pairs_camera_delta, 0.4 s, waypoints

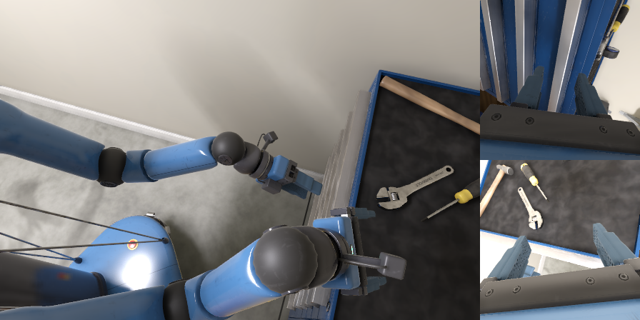R 212 143 539, 72 12 69, 7 97 -24, 94. L 166 72 789, 86 44 27, 40 -25 -88, 48. Camera 1700, -5 -43 -90

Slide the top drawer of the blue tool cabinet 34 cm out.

R: position x=+0 y=+0 z=+1 | L: position x=+1 y=+9 z=+19
